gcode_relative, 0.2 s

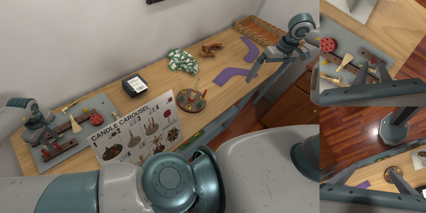R 501 -327 326, 0 0 -100, 0 100 0, 128. L 413 641 106, 0 0 -100, -93 38 0, 36. Base. Camera -1 299 885, 57 -17 -80, -18 -98 9

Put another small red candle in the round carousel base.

T2 G91 G1 X0.0 Y0.1 Z-12.5
